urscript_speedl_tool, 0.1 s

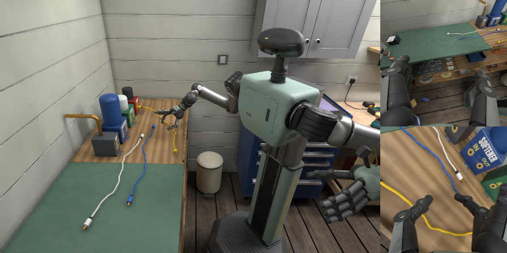R -148 733 1258, -67 72 -19, -66 -47 58, 44, tips 0 -32 145, 23 102 129, 0 30 147, -23 101 131. L 342 441 419, -86 50 13, 22 14 96, 126, tips 0 76 145, 23 -74 147, 0 -74 147, -23 -74 147. Base. Camera 840, 0 51 86, 100 -1 0

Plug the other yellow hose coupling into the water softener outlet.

speedl(in_tool([0.096, -0.146, 0.031, 0.65, 0.25, -0.09]), a=5) # right
rq_move(167) # right
set_thumb([0.000, 0.000, 0.000]) # right
set_index([0.000, 0.000, 0.000]) # right
set_middle([0.000, 0.000, 0.000]) # right
set_ring([0.000, 0.000, 0.000]) # right
speedl(in_tool([0.000, 0.000, 0.000, 0.00, 0.00, 0.00]), a=5) # left
rq_move(0) # left
set_thumb([0.000, 0.000, 0.000]) # left
set_index([0.000, 0.000, 0.000]) # left
set_middle([0.000, 0.000, 0.000]) # left
set_ring([0.000, 0.000, 0.000]) # left
set_base([0.000, 0.000, 0.00])
